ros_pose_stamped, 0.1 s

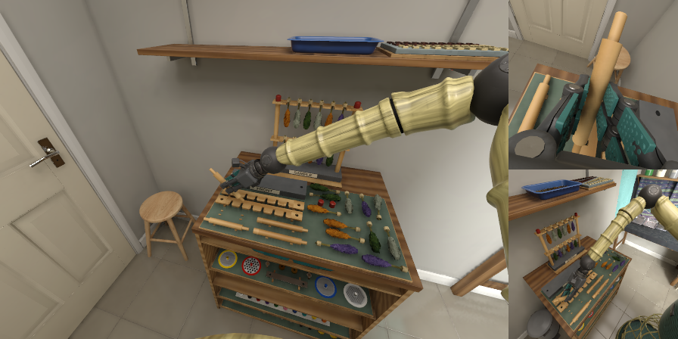R 674 236 141, 10 73 -68, 99 -10 5, 20. Camera 136 18 645, 78 17 -60, 21 -98 0
pose: {position: {x: 0.6737, y: 0.2363, z: 0.1411}, orientation: {x: -0.672, y: -0.622, z: -0.312, w: 0.254}}
gripper: {position: 0.0203}

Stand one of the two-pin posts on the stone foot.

pose: {position: {x: 0.6880, y: 0.2371, z: 0.1520}, orientation: {x: -0.664, y: -0.578, z: -0.383, w: 0.280}}
gripper: {position: 0.0100}
